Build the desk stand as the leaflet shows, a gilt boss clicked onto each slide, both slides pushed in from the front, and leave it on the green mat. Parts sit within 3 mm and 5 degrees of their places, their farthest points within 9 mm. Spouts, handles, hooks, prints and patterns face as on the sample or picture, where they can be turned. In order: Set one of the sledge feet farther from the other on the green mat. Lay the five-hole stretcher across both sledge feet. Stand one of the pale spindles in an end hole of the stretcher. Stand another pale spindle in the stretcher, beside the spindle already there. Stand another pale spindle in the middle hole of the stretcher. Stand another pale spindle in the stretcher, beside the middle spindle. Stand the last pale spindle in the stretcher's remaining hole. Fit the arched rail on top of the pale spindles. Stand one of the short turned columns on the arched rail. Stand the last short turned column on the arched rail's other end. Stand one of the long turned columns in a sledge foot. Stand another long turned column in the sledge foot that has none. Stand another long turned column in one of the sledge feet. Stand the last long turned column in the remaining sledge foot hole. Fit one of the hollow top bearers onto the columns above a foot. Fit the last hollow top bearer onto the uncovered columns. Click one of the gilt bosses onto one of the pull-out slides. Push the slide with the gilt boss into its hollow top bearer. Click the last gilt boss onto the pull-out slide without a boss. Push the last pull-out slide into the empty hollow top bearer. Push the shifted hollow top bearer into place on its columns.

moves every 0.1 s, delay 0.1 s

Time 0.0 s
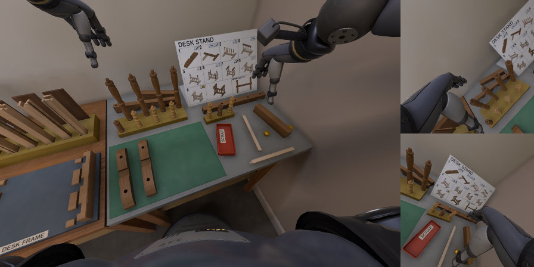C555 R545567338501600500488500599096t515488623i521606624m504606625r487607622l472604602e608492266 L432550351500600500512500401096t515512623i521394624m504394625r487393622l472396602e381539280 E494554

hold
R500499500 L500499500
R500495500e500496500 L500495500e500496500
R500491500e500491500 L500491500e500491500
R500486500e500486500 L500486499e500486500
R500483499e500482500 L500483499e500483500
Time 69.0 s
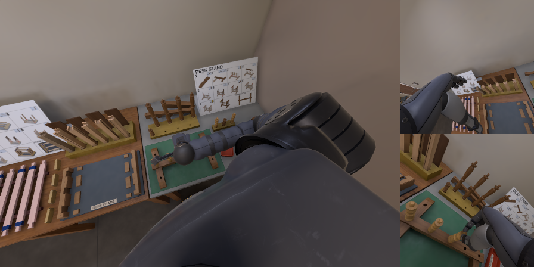C562 R477665317503600504470497595000t515536624i516555626m507545563r490543556l478541551e560616318 L376547293500600500566500425096t515512623i521394624m504394625r487393622l472396602e374537205 E459562

R500502500
hold
hold
R501503500
R501504499
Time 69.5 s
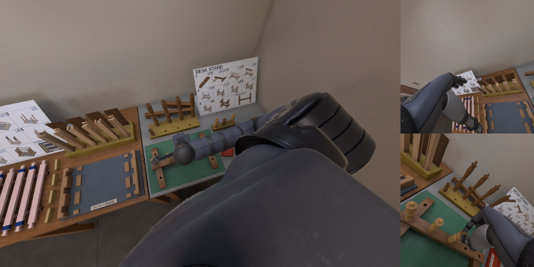C562 R477665317503600504470497595000t515536624i516555625m507545563r490543556l478541551e560616319 L376547293500600500566500425096t515512623i521394624m504394625r487393622l472396602e374537205 E459562

R501507499500500500500
R501509499
R502512499501500500500
R502514500
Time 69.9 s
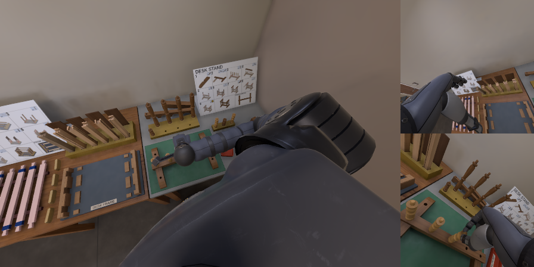C562 R477667317502600505470496595000t515536624i516555625m507545563r490543556l478541551e560616318 L376547293500600500566500425096t515512623i521394624m504394625r487393622l472396602e374537205 E459562

R502515500
R503518499
R504520499
R504521500
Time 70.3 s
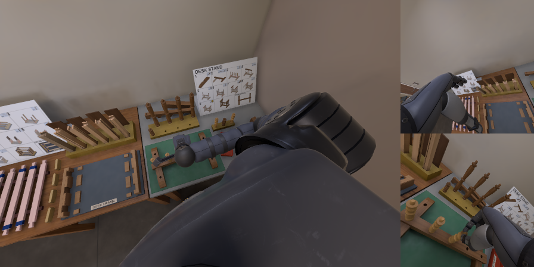C561 R476668318500600507470494595000t515536624i516555625m507545563r490543556l478541551e560616319 L376547293500600500566500425096t515512623i521394624m504394625r487393622l472396602e373537206 E459562

hold
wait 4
R504518499e500500500
R503515499
R502510500
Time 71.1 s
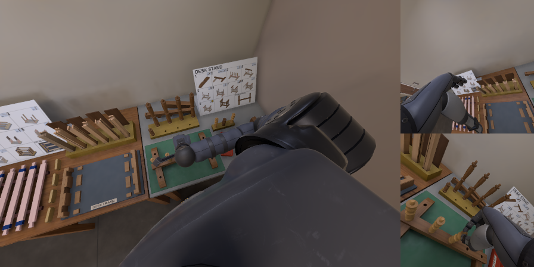C561 R476668318500600507470494595000t515536624i516555625m507545563r490543556l478541551e560616319 L376547293500600500566500425096t515512623i521394624m504394625r487393622l472396602e373537206 E459562

R501504500t501506498i501494498
R501501500t500502499i500498499
R500499499t500499500i500501500
R500499499t500498500i500502500
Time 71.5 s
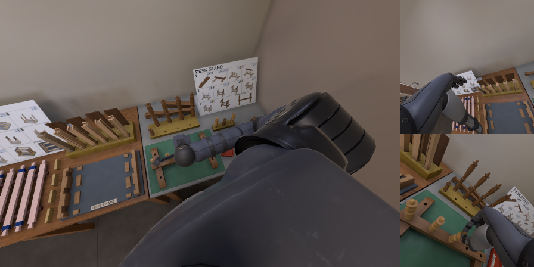C562 R477667317502600505470496595000t515535624i516555625m507545563r490543556l478541551e560616318 L376547293500600500566500425096t515512623i521394624m504394625r487393622l472396602e374537205 E459562

Rt500497500i500503500
R500499500t500496500i499504500
R501498500i499507500m500499505r500498504l500499502
R502494503t500497500i499505500m500499504r500499503l501498505
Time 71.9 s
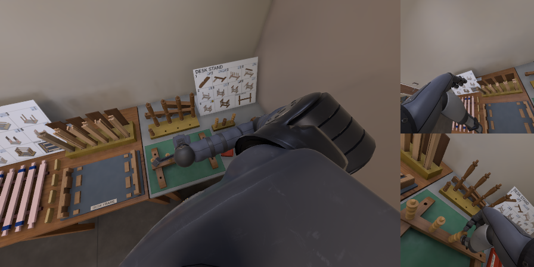C562 R477667317502600505470496595004t515532624i516559625m507545563r490543556l478541551e560616318 L376547293500600500566500425096t515512623i521394624m504394625r487393622l472396602e374537205 E459562

R506490506m500499508r500498507l500499504
R514489515500500501500i500501500r500500504
R524490524m500501504r500500504l500500502
R532493532500500501500m500500502r500500502e535469517
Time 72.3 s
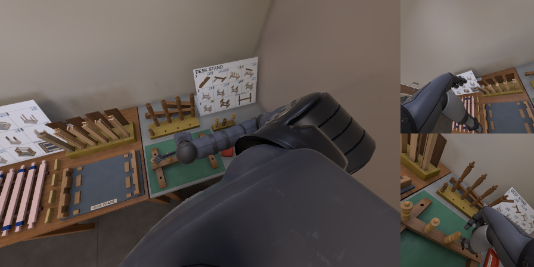C562 R480663320502600505470496595009t514529624i515564625m507543570r490541562l478540556e563613320 L376547293500600500566500425096t515512623i521394624m504394625r487393622l472396602e374537205 E459562

R536496536m499500502r500500502e538463517
R537500539501500501500m499500502l501500502e538461514
R537503539501500501500r500499501e536460511
R537505538m500500501r500499501
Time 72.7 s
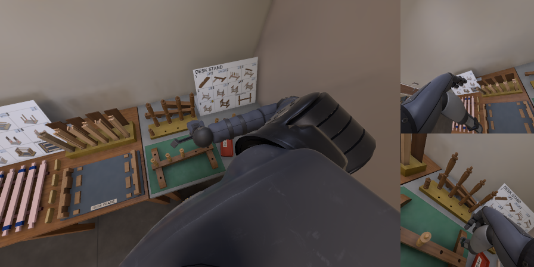C562 R493661335500600506469495595009t514529624i515564625m506543573r490541565l478540558e578599327 L376547293500600500566500425096t515512623i521394624m504394625r487393622l472396602e374537205 E459562

R537505538501501501500r500499501l500499501
R538507538501500502500
R538508538501500502500
R536509535
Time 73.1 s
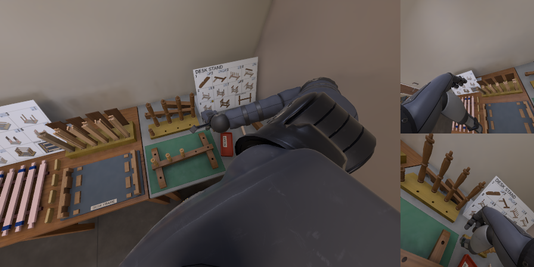C562 R509664352499600507470493595009t514529624i515564625m506543574r490540566l479539559e591583329 L376547293500600500566500425096t515512623i521394624m504394625r487393622l472396602e374537205 E459562

R532508532501500501500
R524506524
R516503515
R507501506
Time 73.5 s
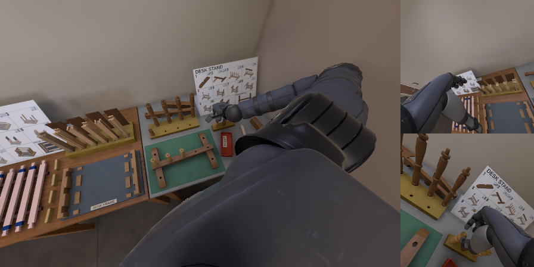C562 R522667365497600508469492595009t514529624i515564625m506543574r490540566l478539559e596573329 L376547293500600500566500425096t515512623i521394624m504394625r487393622l472396602e374537205 E459562

R502500502
hold
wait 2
R500502500
R499505500
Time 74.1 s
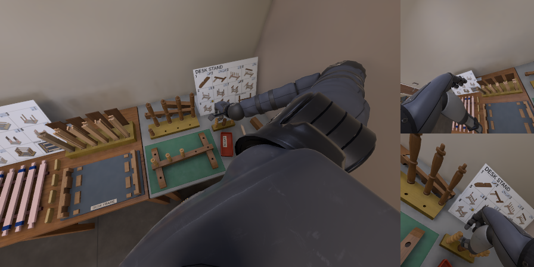C562 R524667367497600508469492595009t514529624i515564625m506543574r490540566l478539559e596571329 L376547293500600500566500425096t515512623i521394624m504394625r487393622l472396602e374537205 E459562

R499509500501500501500
R499510501
R500509501
R500506500
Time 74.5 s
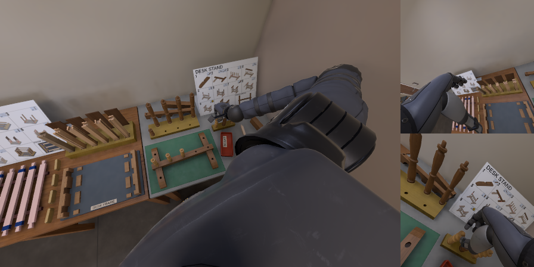C562 R524670367497600509470490595009t514529624i515564625m506543574r490540566l478539559e595574329 L376547293500600500566500425096t515512623i521394624m504394625r487393622l472396602e374537205 E459562

R500503500
hold
hold
Rt500503500i500496500
Rt500504500i500495500
